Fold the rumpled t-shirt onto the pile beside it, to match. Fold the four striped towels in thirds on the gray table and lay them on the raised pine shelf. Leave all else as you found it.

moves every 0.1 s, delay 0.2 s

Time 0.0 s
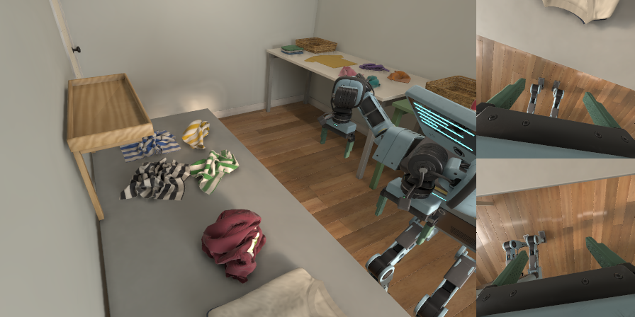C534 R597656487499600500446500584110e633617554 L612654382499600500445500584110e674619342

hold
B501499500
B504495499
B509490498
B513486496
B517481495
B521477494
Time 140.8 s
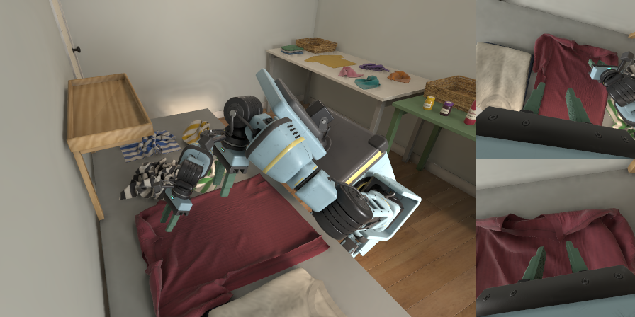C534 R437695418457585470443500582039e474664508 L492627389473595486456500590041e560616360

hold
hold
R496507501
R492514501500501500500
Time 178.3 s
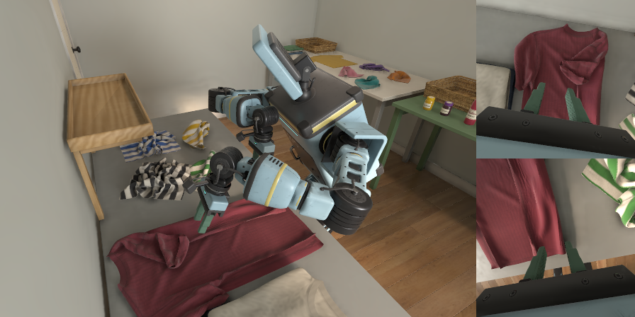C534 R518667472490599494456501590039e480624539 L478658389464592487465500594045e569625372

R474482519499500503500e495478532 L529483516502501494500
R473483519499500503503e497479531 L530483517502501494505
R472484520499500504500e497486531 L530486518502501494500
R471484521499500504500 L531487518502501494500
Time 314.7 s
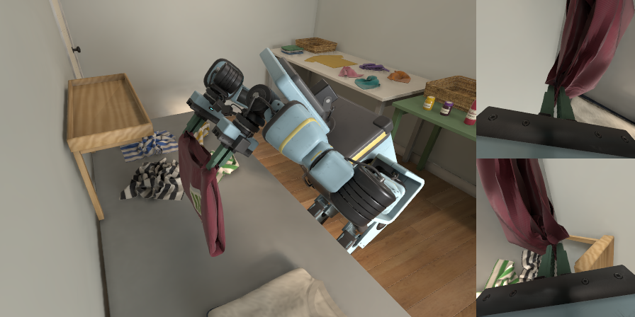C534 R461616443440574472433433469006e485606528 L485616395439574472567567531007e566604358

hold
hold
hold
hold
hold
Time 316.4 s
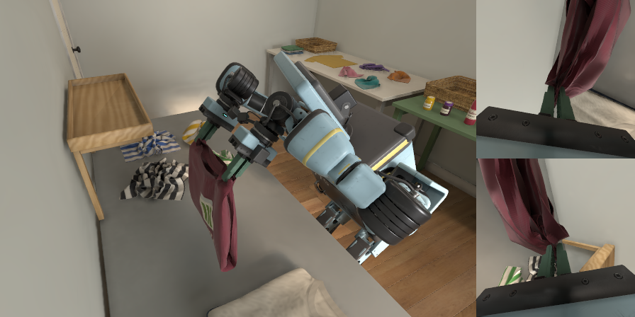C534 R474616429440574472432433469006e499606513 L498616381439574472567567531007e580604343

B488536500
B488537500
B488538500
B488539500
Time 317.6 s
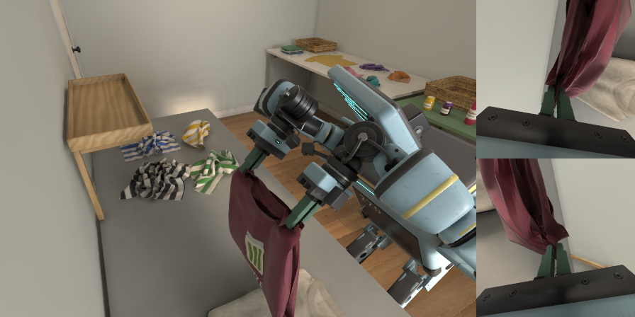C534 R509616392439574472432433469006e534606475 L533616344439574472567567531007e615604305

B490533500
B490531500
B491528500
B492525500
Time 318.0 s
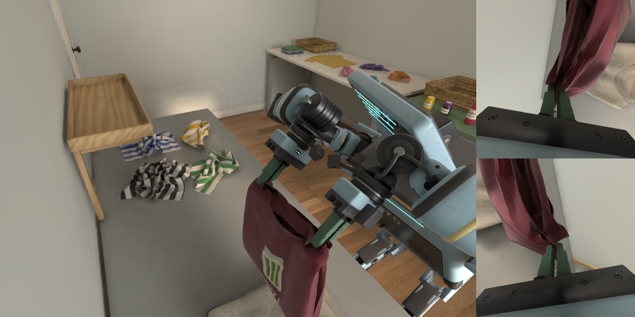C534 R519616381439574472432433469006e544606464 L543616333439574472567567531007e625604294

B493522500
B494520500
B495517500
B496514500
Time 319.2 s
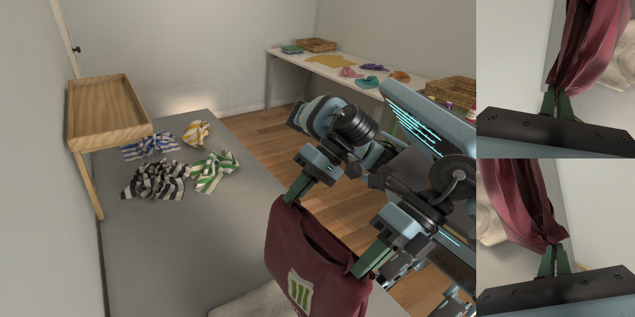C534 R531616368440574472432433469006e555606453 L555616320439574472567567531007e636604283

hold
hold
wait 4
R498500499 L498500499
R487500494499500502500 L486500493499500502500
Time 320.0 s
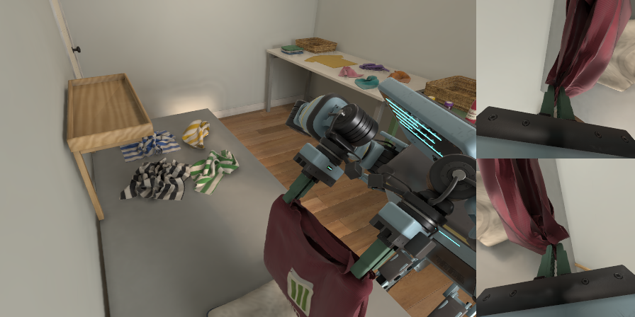C534 R531616368439574472432433469006e555606453 L555616320439574472567567531007e636604283

R474500487499500503500 L473500488499500503500
R468500484499500504500 L467500485499500504500
R469500485498500504500 L467500485498500504500
R471500486498500504500 L469500486498500504500
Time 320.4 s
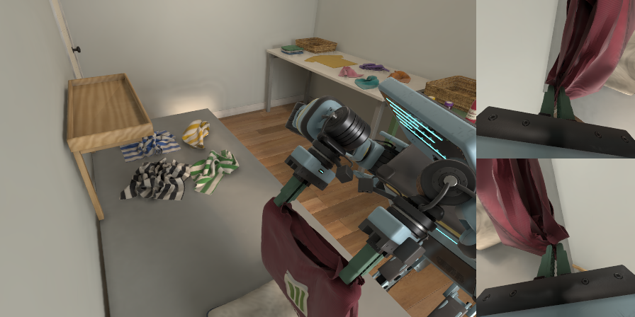C534 R522616363437572471434431469006e554608449 L546616315437572471565569531007e632606284

R472500487498500504500 L471499487498500505500e492503506
R473501487498500505500e500502490 L472500487498500505500e492502506
R475501488498500505500 L474500487498500504500
R476499488498500504500 L475501489498500504500
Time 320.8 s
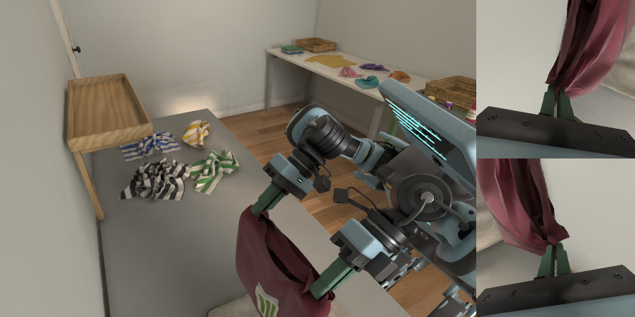C534 R510616357434568469438427471006e554610444 L533616309433568469561574529007e628608287

R477501489498500504500 L476501489498500504500
R479501490498500504500 L477501490498500504500
R481502490498500504500 L479501490499500504500
R482501491498500504500 L481501491498500505500
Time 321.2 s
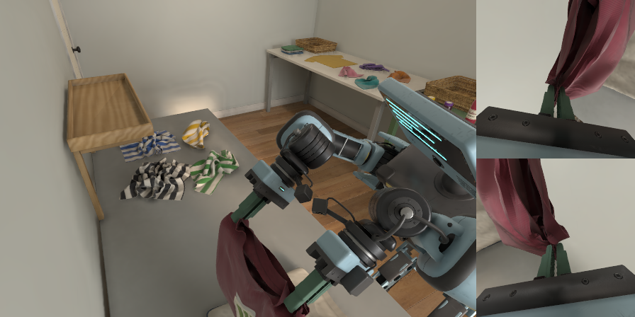C534 R500616353430564468442423473006e553612439 L522616304430564467558577527007e624610290

R483501492498500504500 L483501492498501505500
R485502493498500504500 L485502493498501504500
R487503494498500504500 L486502494499500504500
R489502495498500504500 L488502495498500504500
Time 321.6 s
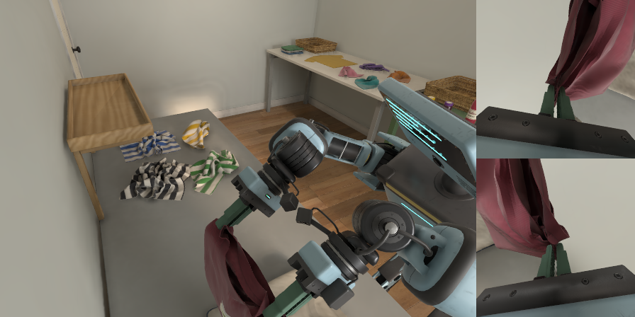C534 R492617349427559466446420475006e553614435 L515617300427559467554581524007e621613291

R490501495498500504500 L490502496498500504500
R492502496498500504500 L492502496498500504500e499501500
R494503496499500504500 L494503497499500504500
R496504498499500503500 L496504498499500503500
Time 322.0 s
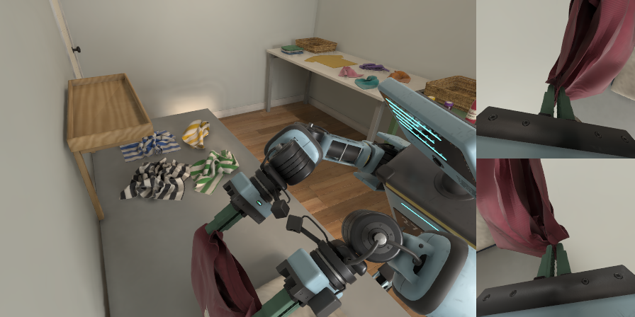C534 R488618347424555465450416477006e553616434 L510618298424555465550584522007e620614292

R497506498499500502500 L497506498
R497509499e499502503 L497508499499500501500
R497511499499500501500 L497511499500500502500
R498512499 L497513499500500502500
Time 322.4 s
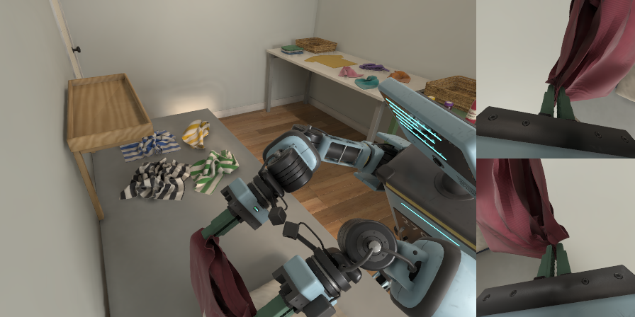C534 R486621346422552465453415478006e552618434 L509621298422552464548585522007e619616291

R498514500499500502500 L498514499
R499515500 L499514500499500501500
R499514500 L499514500
R500508499 L500509499
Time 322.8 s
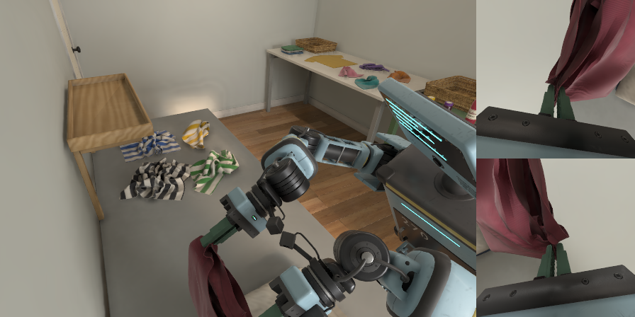C534 R485627346421550464454414479006e550621436 L508627297422551464546586521007e619619289

L500502499500500501500
hold
hold
hold
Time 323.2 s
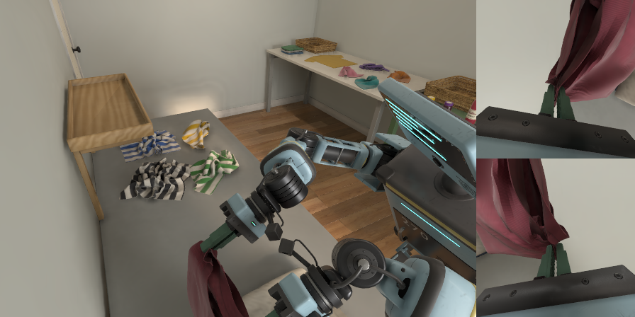C534 R485629346421550464454414479006e550622436 L507629297421550464546586521007e619620289

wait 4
R505500503500500501500 L505500502
R510501505 L509501504499500501500
R512502506 L511502505
R513502506 L512503505e507496493
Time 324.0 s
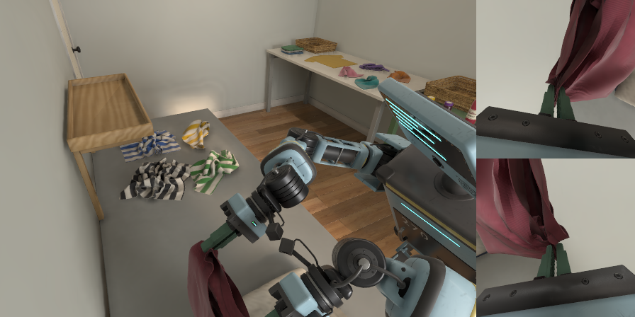C534 R486629346421550464455413479006e550622438 L509629298421550464546586521007e621620287

R513504507 L513504505
R514505507 L514504506
R515508507 L514508506
R516510507 L515511507
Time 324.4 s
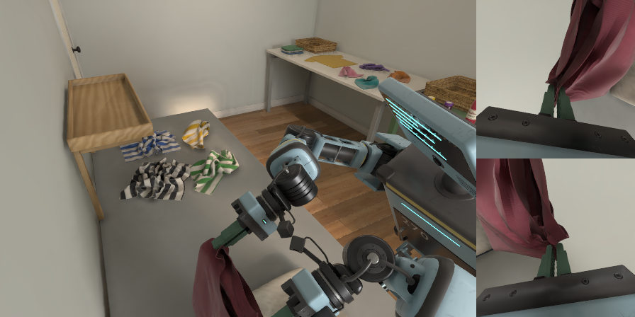C534 R492631349421550464455413479006e549622442 L514631300421549464545587520007e624619284

R517514508e499501514 L517515507
R518517508 L518517508
R518519508 L519519508
R518520508 L519520508
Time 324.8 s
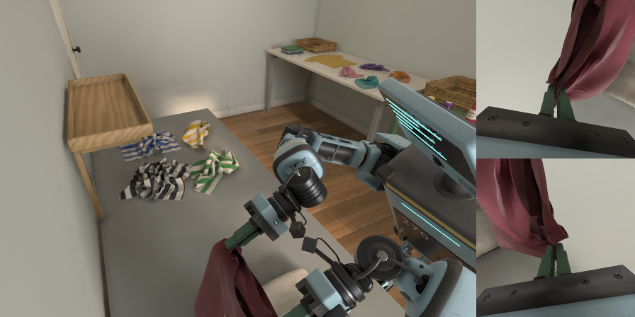C534 R499636352421550464455413479006e548623448 L521636303421549464545587520007e627622280

R519520509 L519521508
R520520509500500499500 L519520508500500499500e506502494
R519520509 L519520508e505502495
R519520509 L520520509500500499500
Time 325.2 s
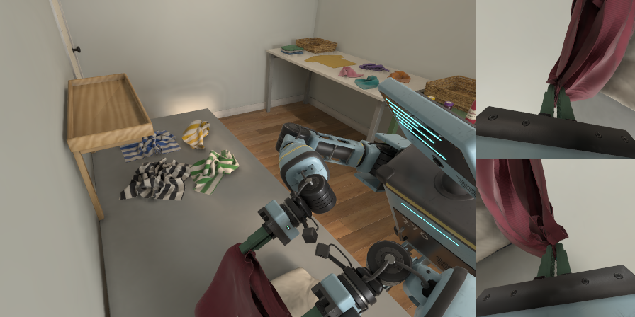C534 R507645356421550464455413479006e547627452 L529645307421550464545587521007e630624276

R520521509500500499500 L520522509501500499500
R521522509 L520521508501500499500
R520521509501500499500 L520521508
R519521509501500499500e499506504 L520521509500500499500
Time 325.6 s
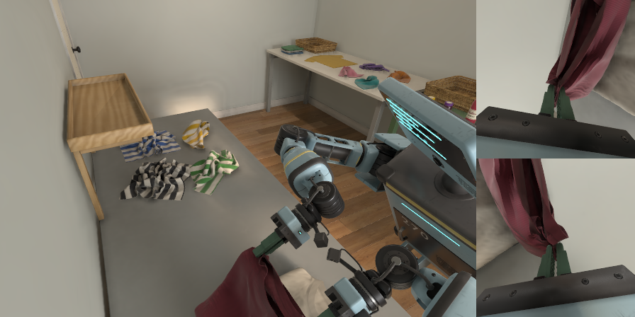C534 R516654360422551464453414479006e546630455 L537654311422551465547586521007e632627273

R519522509501500499500e499505505 L520522509500500498500
R519522509500500499500 L519522509501500498500
R520523509500500498500 L519523508
R519522509501500498500 L519523508500500499500
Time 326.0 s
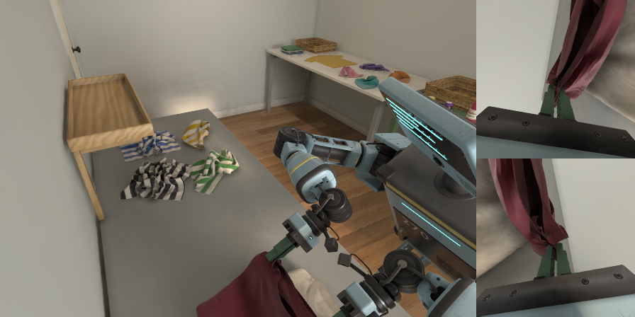C534 R524663364423553465452415478006e546633457 L546663315423553465549585522007e633631272

R519522508501500498500 L519523508500500498500e499508499
R519522508 L518522508501499498500e498506499
R518522508501500499500 L518522508501499498500
R517522508501500498500 L518521508501500498500
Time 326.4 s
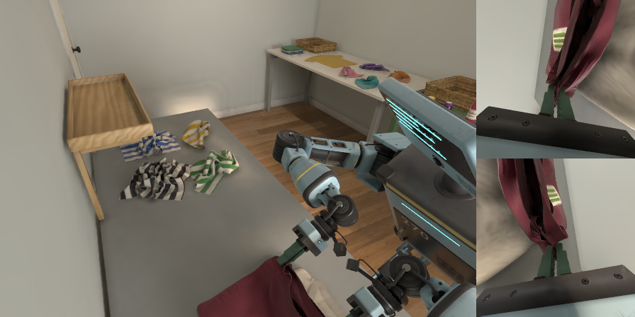C534 R532673367424555465450417477006e545638457 L554673318424555465550583523007e633635271

R517520507501500498500 L517521507
R516520507e499508497 L516520506500500499500
R516520507501500499500e499508497 L515519507501500499500
R515519507501500498500e499508498 L515519507501500498500
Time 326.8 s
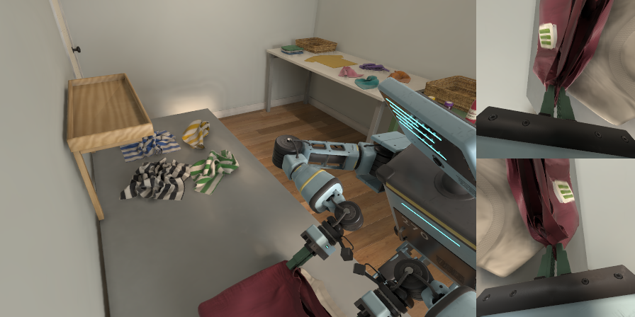C534 R540682371426558466448418476006e545642456 L561682322426557466552582524007e632640271

R515519507 L514519507
R513517506500500499500 L513518506500500499500
R508510503500500499500 L508510503500500499500
R503504501
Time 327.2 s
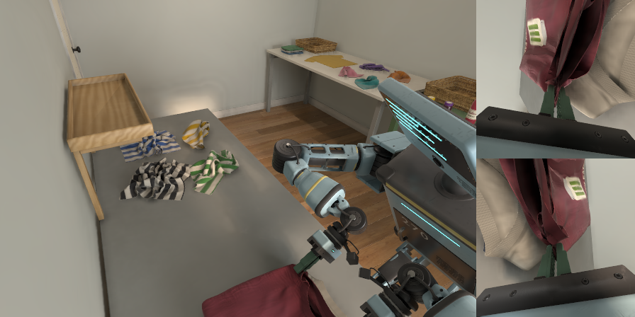C534 R546691374427559467446420475006e545647455 L568690325427559466554581525007e631644272

L500500500
L500500500
hold
hold
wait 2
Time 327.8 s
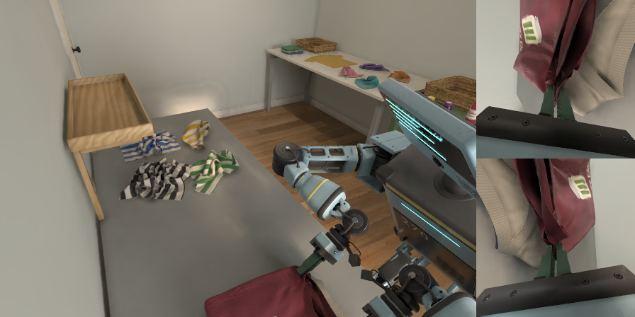C534 R547692374427560466446420475006e545647455 L569692325427560466555580525007e630645272

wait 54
R502503501 L502503501
R503506502 L504506502
R504508503 L505508503e498503501
R504508503 L505509503501500500500e499502500
R504508502 L505508503
R504508502 L505507502
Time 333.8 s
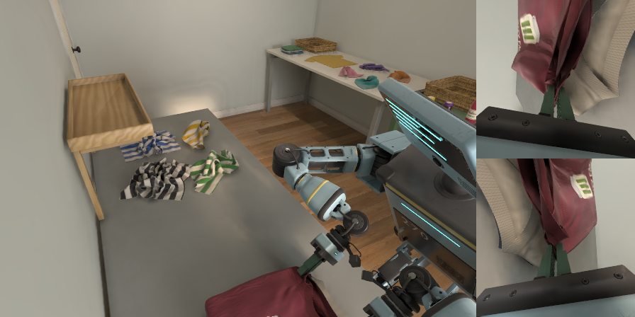C534 R548695375427560466446420475006e545649455 L570695326427560466555580525007e630646272

R503506502 L503505502
R502504501501500498500
hold
R501504501
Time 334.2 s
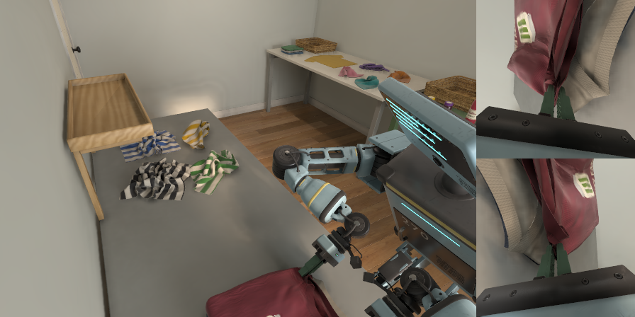C534 R549696375426558466447419476007e545650455 L572697327427559466554580525007e629648273

hold
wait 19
R502501502502500497510 L501498500501500498510
R503498502503500496514 L502495501501501497514
R504498502503500495500 L503494501501501497500
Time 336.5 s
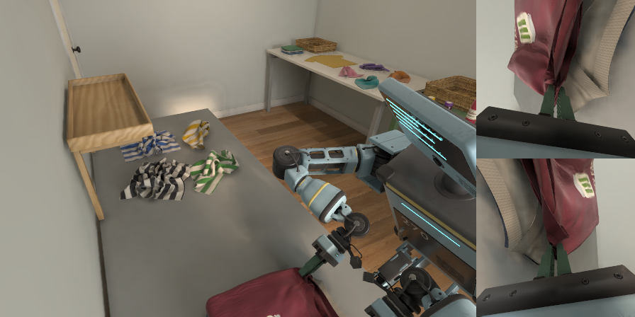C534 R549696375427559466446419475009e545650455 L572697327427560467554580525007e629647273

R504496502502501495500 L503494501501500497500
R505497503502501495500 L505496502502500495500
R507498504503500494500 L507498504503500494500
R510499505503499493500 L510499504503500493500
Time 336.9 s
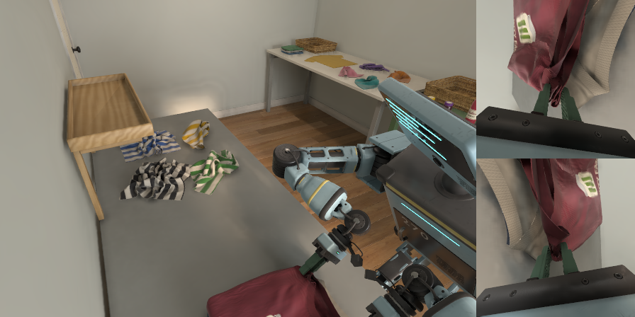C534 R551695376431565469441424473021e545649455 L573695327430564468558577526021e630645272

R512500505503500493500 L512500505503500493500
R514501506503500493500 L513500506503500493500
R514501506503500493500 L514501506503500493500
R513500506503500493500 L514500506503500493500
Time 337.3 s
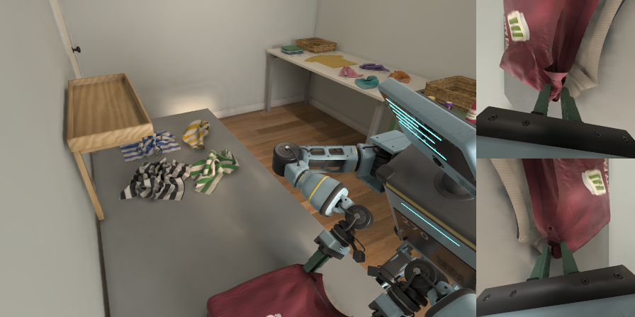C534 R556695378437573472434431470021e545648456 L578694330437572472566569530021e631644272

R511500505503500493500e500493500 L512500505503500493500
R509500504504500494500e499494500 L509499504503500494500
R506499503504500494500 L506499503503500493500
R503495502503500494500 L503496502503500493500
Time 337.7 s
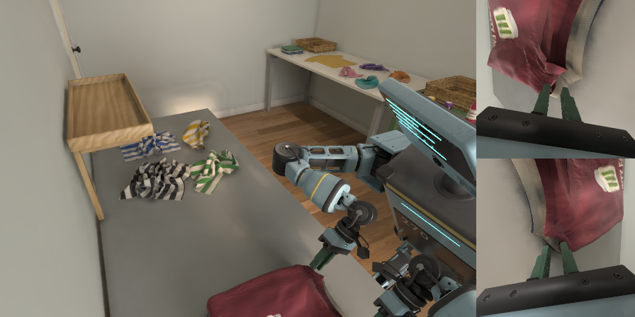C534 R561695381445580475427440467021e545646455 L583694332444579475572561533021e631643271

R501491501502500494500 L502491500502500494500
R501486500502500494500 L501485500502500495500e503485499
R501482500503500494500 L501482500503500494500e504483499
R500479501503500494500 L500479500503500494500e503487500
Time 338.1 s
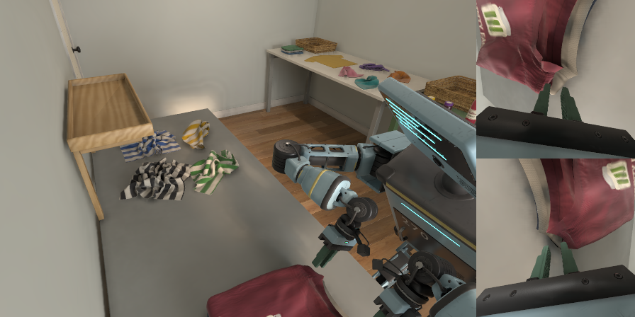C534 R562692382453585478422448464021e545644457 L585691333452585478578553535021e632640271

R499479500503501495500 L500479500502500495500e502489499
R498479499502500496500 L498479500501500496500
R497479498501500498500 L497480499501500497500
R493479498501500498500 L494479497501500498500
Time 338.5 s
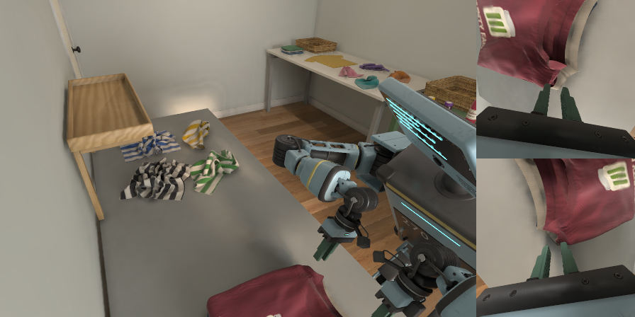C534 R563683382460590482418456463021e545638457 L585683333459589482581545537021e633634271

R491479496 L491479495
R488479495501500498500 L488478495501500498500
R486478494 L486478494
R484478493501500499500 L484477493501500498500
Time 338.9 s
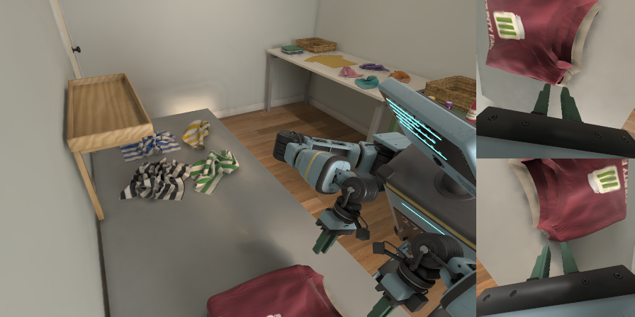C534 R560674380463591483417459462021e546634457 L582674331461591483583542537021e634630271

R482477492501501499500 L482477492
R480476490501501498500 L480476491500500499500
R478476490501500498500 L478476491500500498500e496488507
R476475490e503487493 L477475491501500498500e495488508
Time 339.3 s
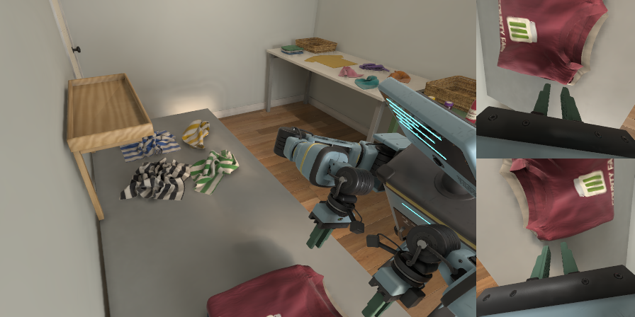C534 R553664377465592485416462462021e547630456 L575663328464592484584539538021e633626273

R477477490501500499500e503487493 L477476490e495489508
R486485493 L486485493
L495495497500500500500
hold
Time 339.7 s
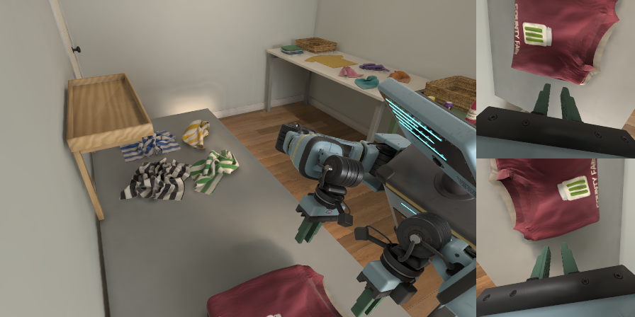C534 R543654373467593486415464461021e548625452 L565653324466593485585537538021e631622276

hold
hold
hold
hold
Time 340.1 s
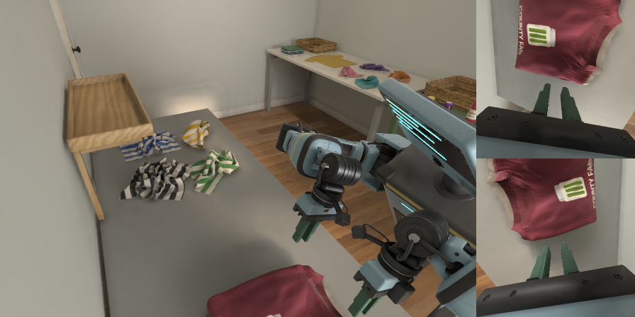C534 R543653373467593486415464461021e548625452 L565653324466593485585537538021e631622276

L500501500
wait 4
B500498500
B500496500
B501494500
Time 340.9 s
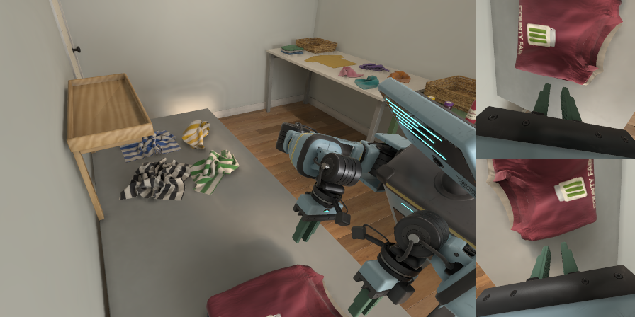C534 R543653373467593486415464461021e547625453 L565653324466593485585537538021e631622276

B501492500
L499500500 B501490500
B501489500
B501487500
